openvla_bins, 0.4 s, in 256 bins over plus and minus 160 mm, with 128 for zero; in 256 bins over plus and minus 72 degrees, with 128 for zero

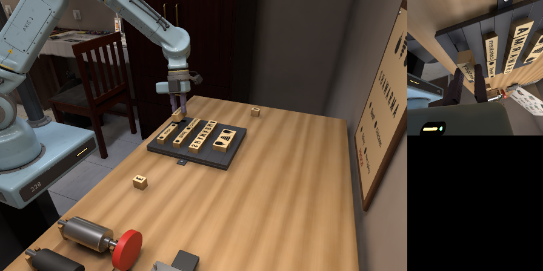R -69 -84 835, 7 96 25, 91 4 -42, 21. Base. Camera 449, -1 -84 -54

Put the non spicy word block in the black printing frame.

126 139 134 127 128 128 46 128 128 128
